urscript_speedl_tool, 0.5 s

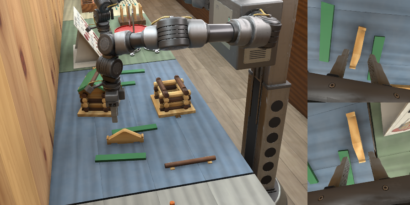R -299 722 1894, 0 100 0, -20 0 98, 40. L -179 713 1177, 0 100 0, -5 0 100, 40. Base. Camera 838, -2 49 87, 100 4 0

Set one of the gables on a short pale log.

speedl(in_tool([0.000, 0.000, 0.000, 0.00, 0.00, 0.00]), a=5) # right
rq_move(163) # right
speedl(in_tool([0.000, 0.000, 0.040, 0.00, 0.00, 0.00]), a=5) # left
rq_move(163) # left
set_base([-0.001, 0.000, -0.001])
